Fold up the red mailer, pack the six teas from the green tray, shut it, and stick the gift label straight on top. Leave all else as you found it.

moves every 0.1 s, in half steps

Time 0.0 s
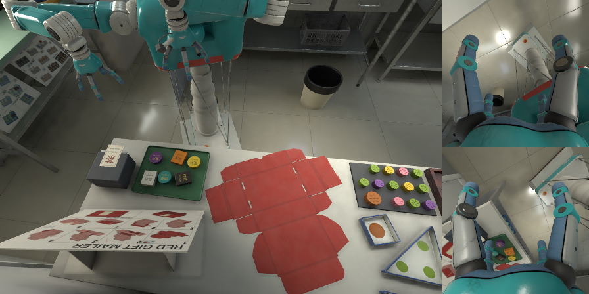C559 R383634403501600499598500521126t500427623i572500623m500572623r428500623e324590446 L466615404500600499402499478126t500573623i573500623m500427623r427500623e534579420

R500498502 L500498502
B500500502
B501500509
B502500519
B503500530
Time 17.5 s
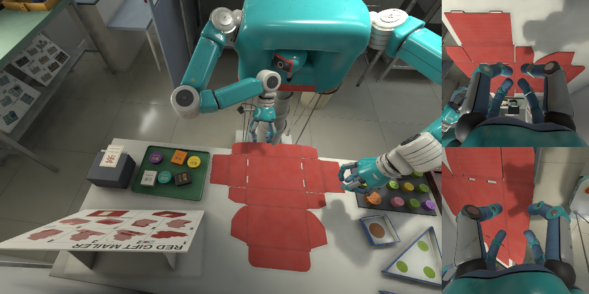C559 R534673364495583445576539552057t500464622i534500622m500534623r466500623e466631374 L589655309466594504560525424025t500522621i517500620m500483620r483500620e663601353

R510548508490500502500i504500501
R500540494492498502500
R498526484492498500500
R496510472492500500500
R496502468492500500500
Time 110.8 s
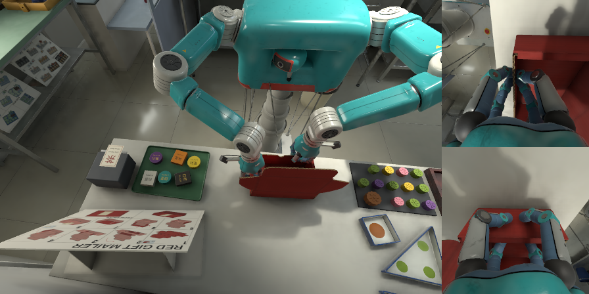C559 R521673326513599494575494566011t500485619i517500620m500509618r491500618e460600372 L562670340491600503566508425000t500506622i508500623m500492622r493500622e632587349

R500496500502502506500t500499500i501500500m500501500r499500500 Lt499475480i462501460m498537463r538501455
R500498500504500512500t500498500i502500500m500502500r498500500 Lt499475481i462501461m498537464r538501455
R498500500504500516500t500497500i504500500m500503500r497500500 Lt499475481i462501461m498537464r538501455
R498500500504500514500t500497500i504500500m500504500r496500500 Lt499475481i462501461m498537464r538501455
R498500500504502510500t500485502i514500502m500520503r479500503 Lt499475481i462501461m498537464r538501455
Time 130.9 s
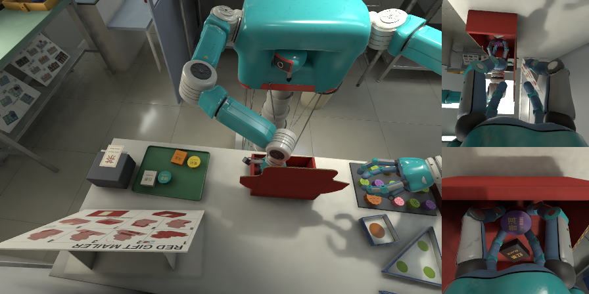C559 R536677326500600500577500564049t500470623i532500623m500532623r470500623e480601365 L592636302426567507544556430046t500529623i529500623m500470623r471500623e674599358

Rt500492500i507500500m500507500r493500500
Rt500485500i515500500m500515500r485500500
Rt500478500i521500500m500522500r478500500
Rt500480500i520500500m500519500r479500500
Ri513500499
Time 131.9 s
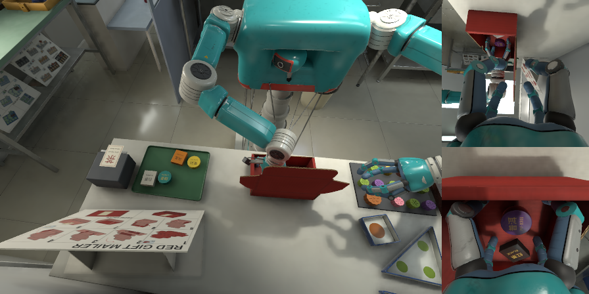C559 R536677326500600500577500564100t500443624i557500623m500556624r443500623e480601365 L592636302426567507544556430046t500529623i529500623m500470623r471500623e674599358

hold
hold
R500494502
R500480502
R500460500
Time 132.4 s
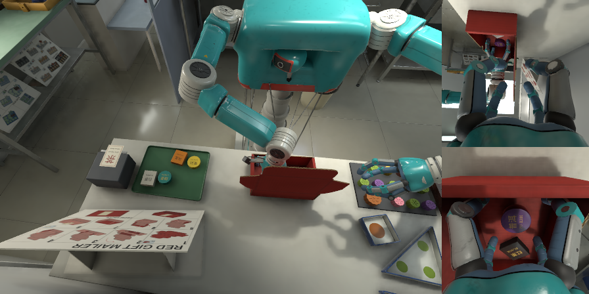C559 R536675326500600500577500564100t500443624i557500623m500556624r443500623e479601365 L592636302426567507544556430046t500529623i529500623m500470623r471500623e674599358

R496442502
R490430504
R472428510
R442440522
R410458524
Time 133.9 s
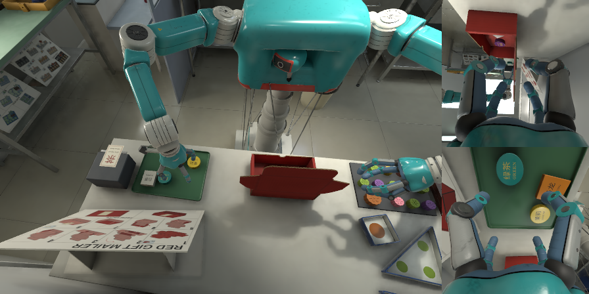C559 R454660327500600500579500561100t500443624i557500623m500557624r443500623e436591394 L592636302426567507544556430046t500529623i529500623m500470623r471500623e674599358

R368512498500502500500
R382518500500502500500
R406528502
R434532502
R462528504
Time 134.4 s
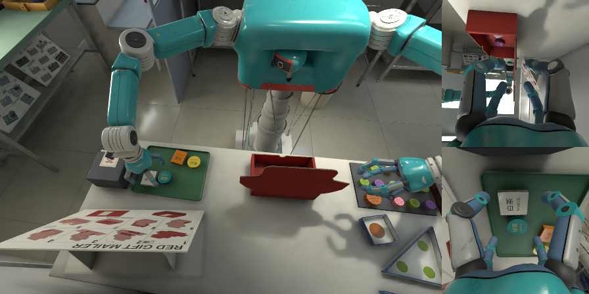C559 R428667327501600500580499560100t500443624i557500623m500557624r443500623e432597397 L592636302426567507544556430046t500529623i529500623m500470623r471500623e674599358

R482516502
R494504502
hold
R500498502
hold
R500504502t500510500i491500500m500493500r508500500
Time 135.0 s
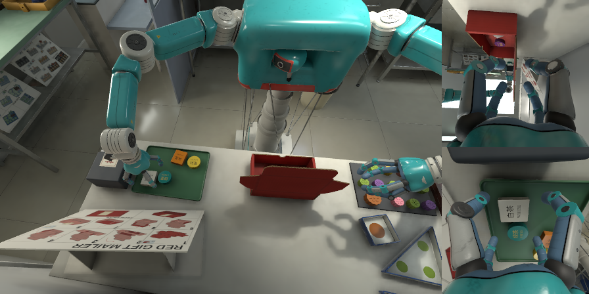C559 R427669327500600500580500560100t500443624i557500623m500556624r443500623e432598397 L592636302426567507544556430046t500529623i529500623m500470623r471500623e674599358

R500514502t500513500i487500500m500489500r511500500
R500526502i487500500r511500500
R500534502i488500500m500489500r511500500
R502532502t500503500i488500500m500489500r512500500
R502520502t500503500i488500500m500488500r512500500
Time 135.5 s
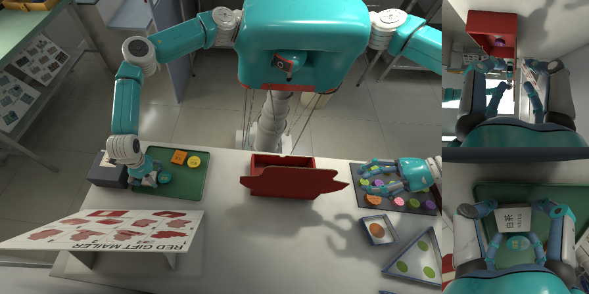C559 R427677327500600500580500560072t500456624i540500623m500541624r459500623e433602396 L592636302426567507544556430046t500529623i529500623m500470623r471500623e674599358

R500508502t500505500m500488500r512500500
Rt500499500i502500500m500487500r499500500
Rt500500499i499500500m500493500r502500500
Rt500505499i494500499m500496498r507500498
Rt500511498i487500497m500496497r513500497
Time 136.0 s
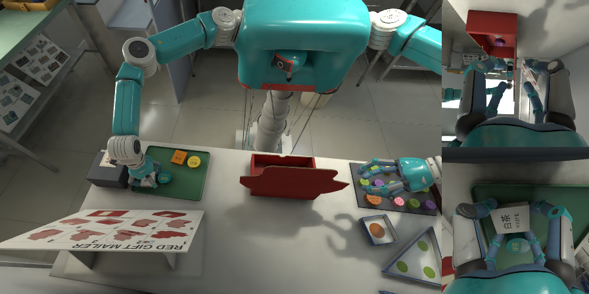C559 R427677327500600500580500560062t500456623i536500623m500531623r463500623e433602396 L592636302426567507544556430046t500529623i529500623m500470623r471500623e674599358

Rt500512498i487500497m500494497r514499497
Ri489500497r512499497
Ri491499498r512498497
Rt500509499i491499498m500496499r512498497
Ri491499498r512498497
Ri491498498r512497497
Rt500510499i491498498r512497497
Ri491497498r512497497
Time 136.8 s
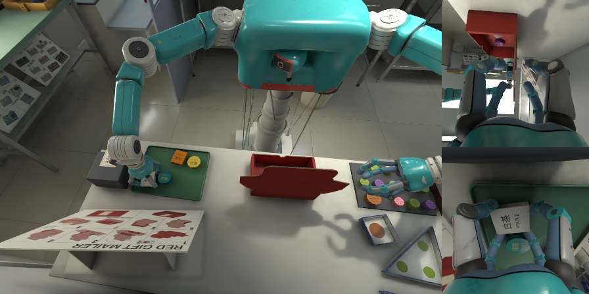C559 R427677327500600500580500560060t500457623i534500623m500530622r463500623e433602396 L592636302426567507544556430046t500529623i529500623m500470623r471500623e674599358

R502490500i491497498r512496497
R502478500i491497498r512496498
R514462502i491497498r512496498
R538450504i491497498m499497500r512496498
R572448504i491496498m499497500r512495497e502462502
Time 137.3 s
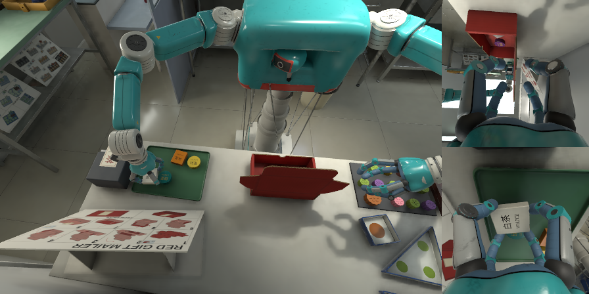C559 R431671327500600500580500560060t500457623i534500623m500530622r463500623e432599397 L592636302426567507544556430046t500529623i529500623m500470623r471500623e674599358

R604456504500498500500i491496498m499497500r512495497
R628464504i491496498m499497499r512495497
R636470504500498500500i491496498m499498499r512495497
R640470504500498500500i491496498m499498499r512495497
R642470504500498500500i491495498m499498500r512495497
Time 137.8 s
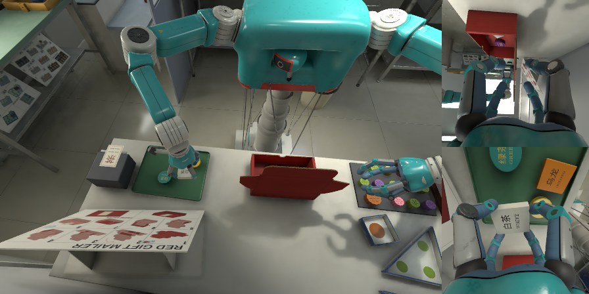C559 R468661328500600500579500562060t500457623i534500623m500530622r463500623e437592393 L592636302426567507544556430046t500529623i529500623m500470623r471500623e674599358

R644472506500498500500i491495498m499498500r512495497e548482452
R642476510500498500500i491495498m499498500r512495497e554480452
R640480514500496500500i491495498m499498499r512495497
R640486518i491495498m499498499r512495497
R642492516i491495498m499498499r512495497
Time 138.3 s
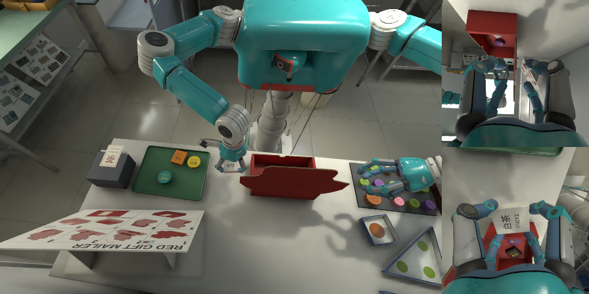C559 R507656331500600500577500564060t500457623i534500623m500530622r463500623e452588379 L592636302426567507544556430046t500529623i529500623m500470623r471500623e674599358

R640498508500498500500i491495498m499498500r512495497
R642502494i491495498m499498500r512495497
R640504482i491495498m499498500r512495497
R634506478i491495498m499498500r512495497
R624516480498500500500i491495498m499498500r512495497
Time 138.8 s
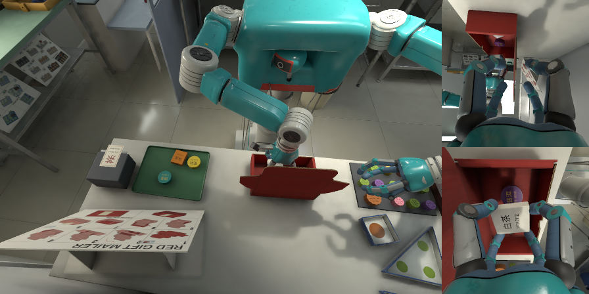C559 R544658327500600501577500564060t500457623i534500623m500531623r463500623e481591366 L592636302426567507544556430046t500529623i529500623m500470623r471500623e674599358

R600530484i491495498m499498500r512495497
R570546490i491495498m499498499r512495497
R538554496498500498500i491495498m499498499r512495497
R518550500i491495498m499498499r512495497
R508536502i491495498m499498500r512495497
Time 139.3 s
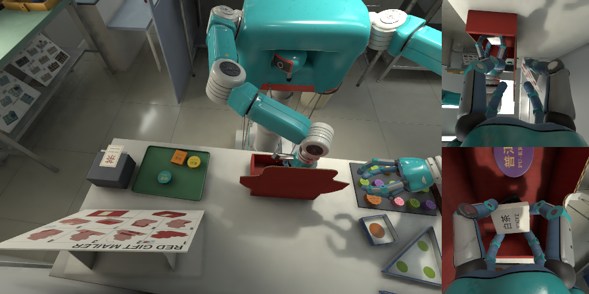C559 R558671325500600500577500564060t500457623i534500623m500531622r463500623e499600363 L592636302426567507544556430046t500529623i529500623m500470623r471500623e674599358

R502520500i491495498m498498500r512495497
R500508502i491495498m498498500r512495497
Ri491495498m498498500r512495497
Ri491495498m498498499r512495497
Ri491495498m498498499r512495497
Ri491495498m498498499r512495497
Rt500505499i496498499m499499500r506498499
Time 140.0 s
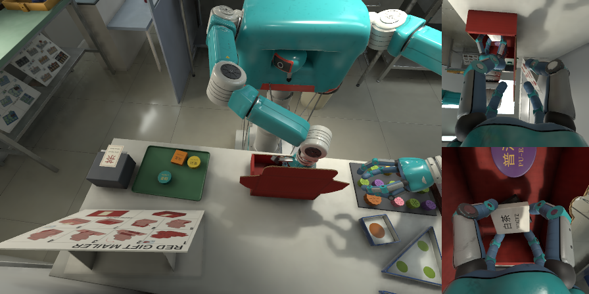C559 R558673325500600500577500564060t500457623i534500623m500531622r463500623e499602363 L592636302426567507544556430046t500529623i529500623m500470623r471500623e674599358

Rt500501500i499500500m500500501r500500501
Rt500498500i502500500m500502500r499500500
Rt500497500i503500500m500503500r497500500
Rt500497500i504500500m500504500r497500499
Rt500493500i512500500m500512500r490500499
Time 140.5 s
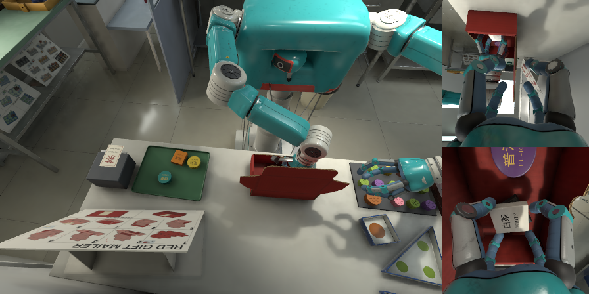C559 R558673325500600500577500564067t500453623i538500623m500534623r460500623e499602363 L592636302426567507544556430046t500529623i529500623m500470623r471500623e674599358

Rm500515500r491500500
Rt500497500
Rt500502500m500508500r497500500
Rt500504500i502500500
Rt500503500
R500494502
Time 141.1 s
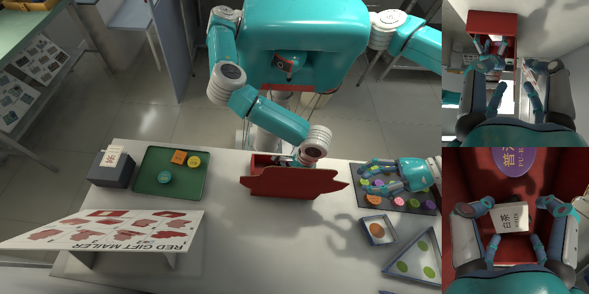C559 R558673325500600500577500564083t500452623i548500623m500548623r452500623e499602363 L592636302426567507544556430046t500529623i529500623m500470623r471500623e674599358

R500480502
R500460500
R490446502
R472440506
R442444512
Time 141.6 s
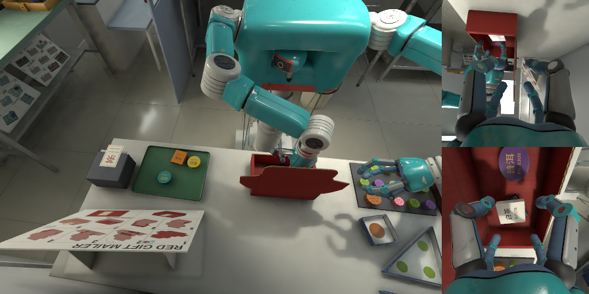C559 R554662325500600500577500564083t500452623i548500623m500548623r452500623e496596363 L592636302426567507544556430046t500529623i529500623m500470623r471500623e674599358

R408460518
R382476522
R368486526
R364490522e384480544
R364490512
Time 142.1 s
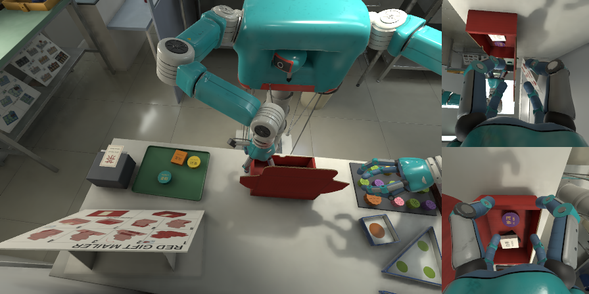C559 R521657331501600499577500564083t500452623i548500623m500548623r452500623e466588371 L592636302426567507544556430046t500529623i529500623m500470623r471500623e674599358

R366492500502500500500
R364498488
R364502482
R364504486
R364506492
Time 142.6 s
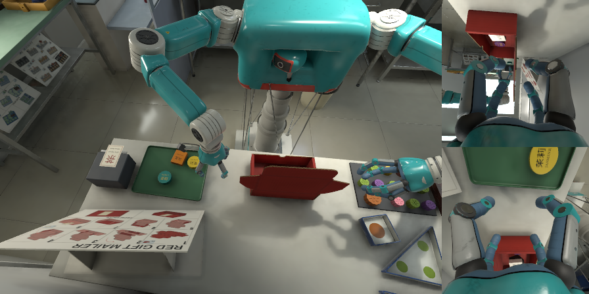C559 R484658328501600500577500564083t500452623i548500623m500548623r452500623e445589385 L592636302426567507544556430046t500529623i529500623m500470623r471500623e674599358

R360510494
R364512496
R370514496500500500500e470508534
R382520498
R406530500
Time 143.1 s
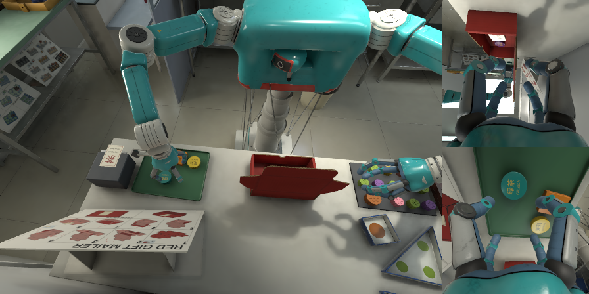C559 R449663327501600500577500564083t500452623i548500623m500548623r452500623e435592395 L592636302426567507544556430046t500529623i529500623m500470623r471500623e674599358

R434532502
R460526502
R480516502
R494506502
hold
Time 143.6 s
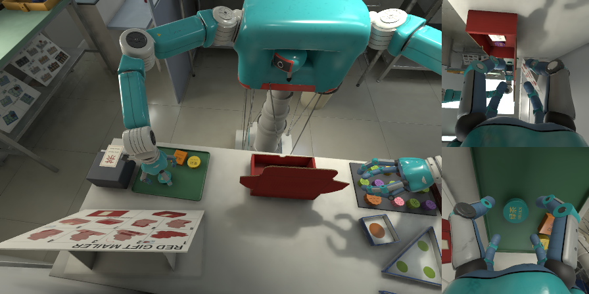C559 R441668327500600500577500564083t500452623i548500623m500548623r452500623e433596396 L592636302426567507544556430046t500529623i529500623m500470623r471500623e674599358

hold
R500506502t500504500i496500500m500496500r504500500
R500516502t500512500i488500500m500488500r512500500
R502528502t500512500i488500500m500488500r512500500
R502532502t500512500i488500500m500488500r512500500
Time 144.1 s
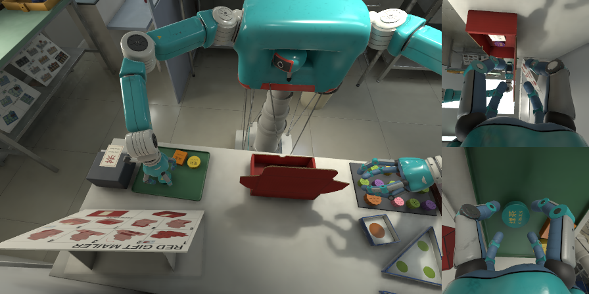C559 R441673327500600500577500564063t500462623i538500623m500538623r461500623e433598396 L592636302426567507544556430046t500529623i529500623m500470623r471500623e674599358

R500530502t500512500i488500500m500488500r512500500
R500518502t500512500i488500500m500488500r512500500
R500508502t500512500i488500500m500488500r512500500
Rt500502499i497500499m500496499r504500499
Rt500505497i492500497m500491496r507500497
Rt500508496i489500495m500488495r511500495
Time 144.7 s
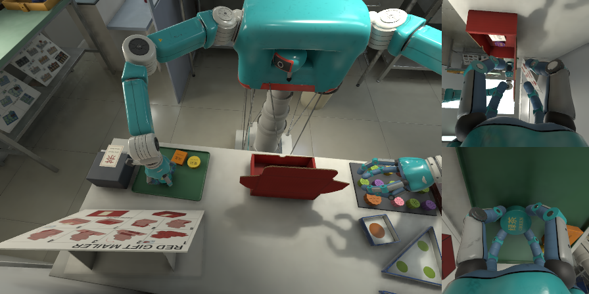C559 R441677327500600500577500564045t500471623i530500623m500530623r471500623e434600395 L592636302426567507544556430046t500529623i529500623m500470623r471500623e674599358

Rt500508497r510500496
hold
Ri490500497
hold
R500496502
R502486502
R506472500
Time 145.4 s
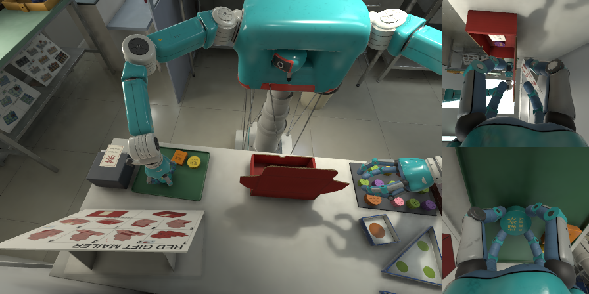C559 R441676327500600500577500564044t500472623i529500623m500529623r471500623e434600395 L592636302426567507544556430046t500529623i529500623m500470623r471500623e674599358

R524454500
R548444502
R582448504
R612456506
R630460506e530474468
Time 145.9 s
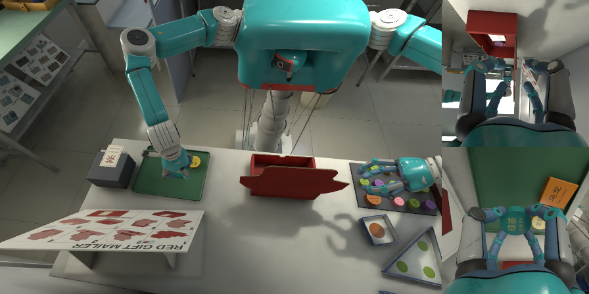C559 R462664327500600500577500564044t500472623i529500623m500529623r471500623e435594394 L592636302426567507544556430046t500529623i529500623m500470623r471500623e674599358

R634464508e538472462
R636466508
R636470510
R638478516500500500500
R636484518
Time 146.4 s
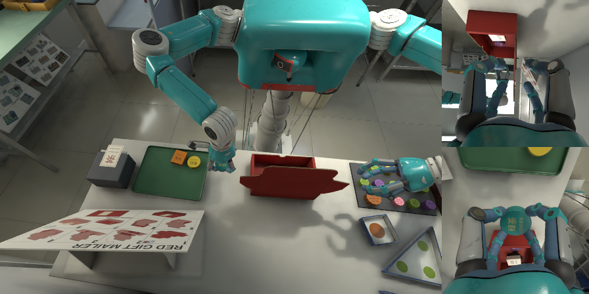C559 R499657330500600500577500564044t500472623i529500623m500529623r471500623e448588382 L592636302426567507544556430046t500529623i529500623m500470623r471500623e674599358

R636492512
R632502502500500500500
R624514488
R606524478
R578540480
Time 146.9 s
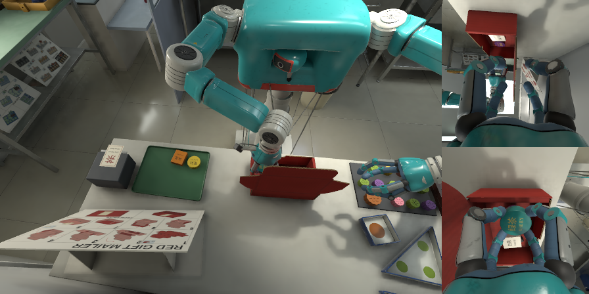C559 R531661327500600501577500564044t500472623i529500623m500529623r471500623e471591368 L592636302426567507544556430046t500529623i529500623m500470623r471500623e674599358

R548552488
R524552496
R512542500
R504526502
R500512502
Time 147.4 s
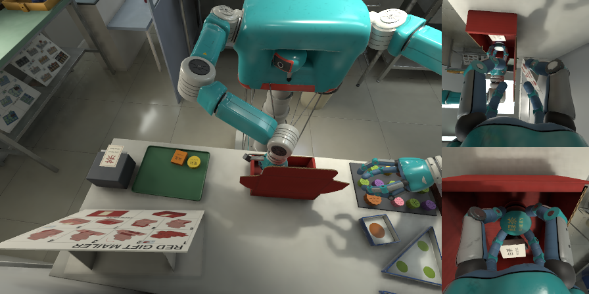C559 R536672326500600500577500564044t500472623i529500623m500529623r471500623e479599365 L592636302426567507544556430046t500529623i529500623m500470623r471500623e674599358

R500504502
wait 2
Rt500505498i492500498m501492498r507500498
Rt500502499i497500499m500497499r502500499
Rt500499500i501500500m500501500r499500500
Rt500498500i502500500m500502500r498500500
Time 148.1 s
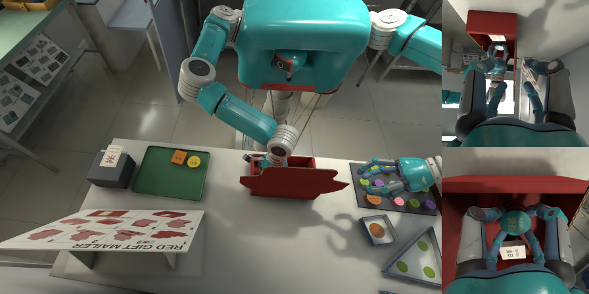C559 R536673326500600500577500564047t500471623i530500623m500531623r470500623e479599365 L592636302426567507544556430046t500529623i529500623m500470623r471500623e674599358

Rt500497500i503500500m500503500r497500500
Rt500496500i504500500m500504500r496500500
Rt500488500i512500500m500512500r488500500
Rt500480500i519500500m500519500r481500500
Rt500478500i522500500m500521500r478500500
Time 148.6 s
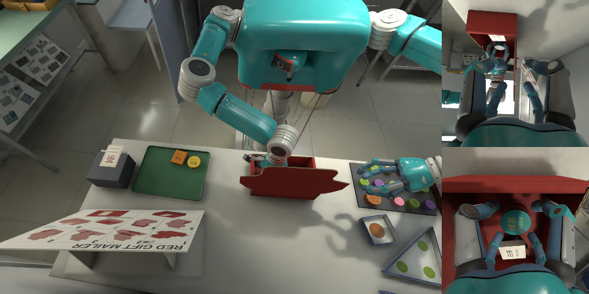C559 R536673326500600500577500564075t500455623i544500623m500544623r457500623e479599365 L592636302426567507544556430046t500529623i529500623m500470623r471500623e674599358

Ri516500500
hold
Rr496500500
hold
hold
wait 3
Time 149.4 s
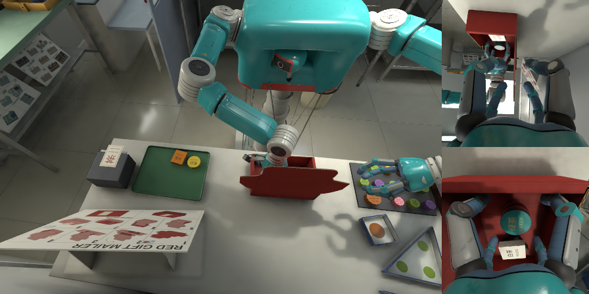C559 R536673326500600500577500564098t500444623i556500623m500556623r444500623e479599365 L592636302426567507544556430046t500529623i529500623m500470623r471500623e674599358

R500494502
R500488502
R500472502
R498456502
R482442506
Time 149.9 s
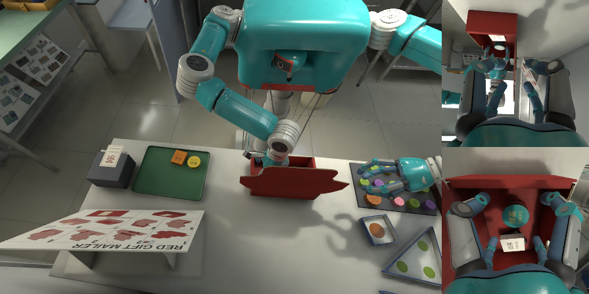C559 R536666326500600500577500564098t500444623i556500623m500556623r444500623e478596366 L592636302426567507544556430046t500529623i529500623m500470623r471500623e674599358

R462440514e460454518
R430450524e434460528
R400464536
R382480546500502500500
R376488552500504500500
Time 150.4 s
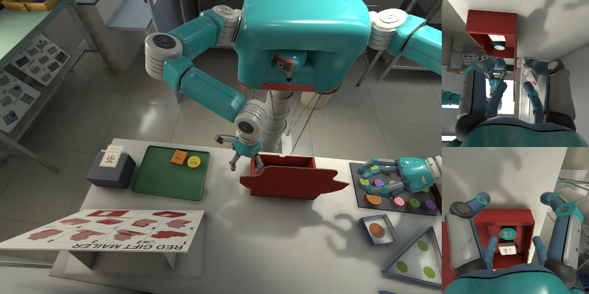C559 R512657335500600499577500564098t500444623i556500623m500556623r444500623e458587375 L592636302426567507544556430046t500529623i529500623m500470623r471500623e674599358

R376496550502506500500
R372502544502506500500
R370508530502506500500
R366512520500506500500
R370516514500506500500e448502572
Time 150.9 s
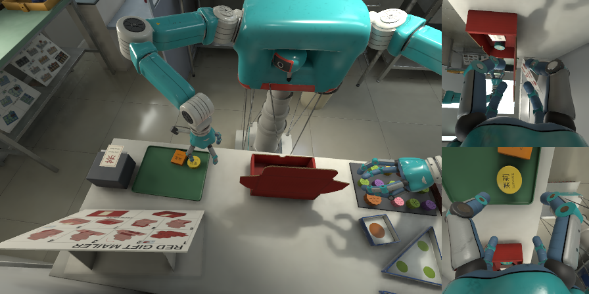C559 R476659344501600500581500559098t500444623i556500623m500556623r444500623e435587397 L592636302426567507544556430046t500529623i529500623m500470623r471500623e674599358

R376520514e462502560
R398528510500502502500
R418534508500502502500
R446532506
R472524504
